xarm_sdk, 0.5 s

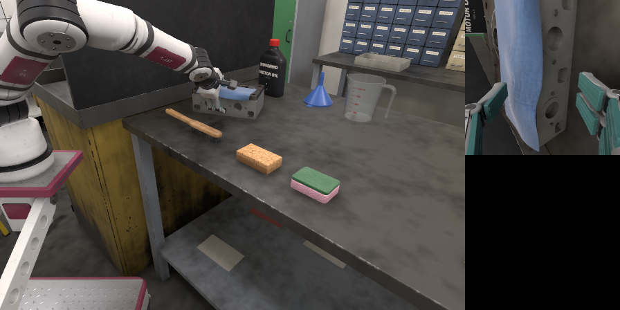R 580 -564 940, 75 -24 -62, -59 19 -79, 84. Camera -402 -585 1281, 86 -2 -50, -2 -100 1
arm.set_servo_cartesian([579.7, -564.3, 940.1, -128.1, 0.3, -107.6])
arm.set_gripper_position(592)

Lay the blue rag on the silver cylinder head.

arm.set_servo_cartesian([604.3, -572.2, 957.3, -128.1, 0.0, -107.6])
arm.set_gripper_position(507)
